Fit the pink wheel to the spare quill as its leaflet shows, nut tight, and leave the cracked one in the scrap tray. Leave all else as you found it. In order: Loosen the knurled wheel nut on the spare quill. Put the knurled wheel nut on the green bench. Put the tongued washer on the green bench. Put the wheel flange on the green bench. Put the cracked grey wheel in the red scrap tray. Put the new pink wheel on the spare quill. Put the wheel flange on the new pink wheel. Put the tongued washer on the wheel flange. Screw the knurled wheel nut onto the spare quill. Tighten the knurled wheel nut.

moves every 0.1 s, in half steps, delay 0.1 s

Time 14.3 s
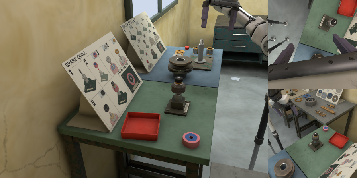C528 R577557475486596475405479476110e610546564

hold
R491502496503496501500
R479508490507488505500
R464512482512478510500
R452516477513472513500
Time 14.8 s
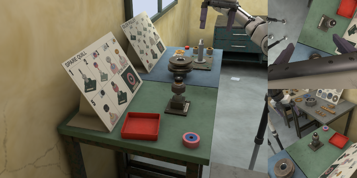C528 R573559473484596478408477467110e606545561

R447518475515470512500
R447518475516468514500
R450518476516468514500
R451520478516468514500
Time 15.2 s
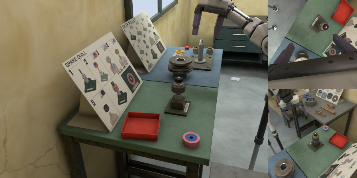C528 R562563468480597485421474445110e597545554

R452522477518468513500
R452522477516468514500
R450526476515468512500
R445532472513466512500e469510473
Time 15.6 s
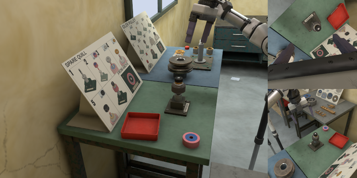C528 R551567463474596491438476425110e589546548

R442538469511464508500e467518474
R442544469510464506500e467524474
R451542473509468504500
R463534481506476504500
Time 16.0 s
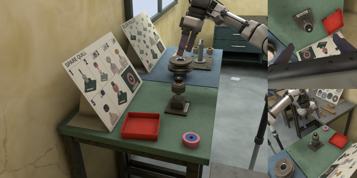C528 R540576457472596491460480410110e582550542

R478520489504484503500
hold
R499500498
hold
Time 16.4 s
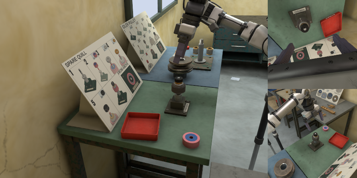C528 R537579455471595491467481407110e581552541

R500500500500500500489
R501506502501500497500
R501516502502502490470
R502528504505502484500
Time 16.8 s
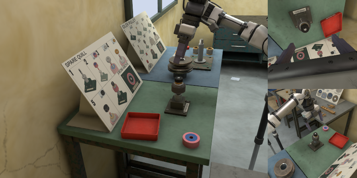C528 R537580455474596492466483407090e580553540

R503540505507502478470
R504544507508502476500
R505544506508502476482
R505538506506502477500
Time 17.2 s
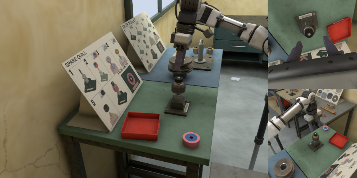C528 R538589456490599497463494407048e577557537

R503532505506502481500e490510489
R502532504504502487500e493510495
R501532502e496512500
R500534500e498516505
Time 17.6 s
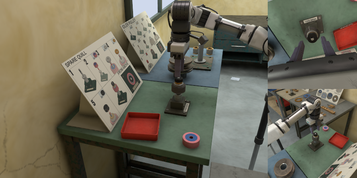C528 R538596457500600500462500408048e575559536

R500532500
R500522500
R500510500
hold
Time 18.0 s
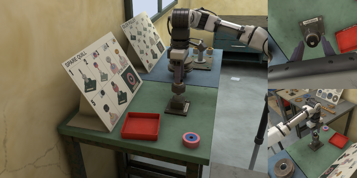C528 R538601457500600500462500408048e575562537

hold
R500502500500500500491
R500506500500498500460
R500504500500498500460
R498502501500500500460
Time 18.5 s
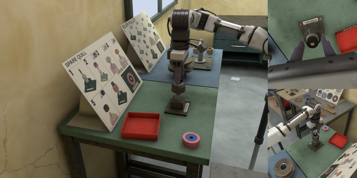C528 R538601457500600500462500407048e575562537

hold
R500500500
hold
R500500500500500500460
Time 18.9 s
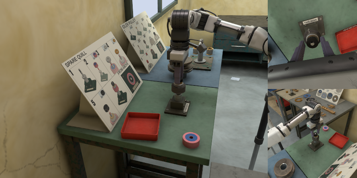C528 R538601457500600500462500408031e575562537

R500500500500500500469
R500500500500492500500
R500500500500454500500e505484502
R500500500500412500500e505484502
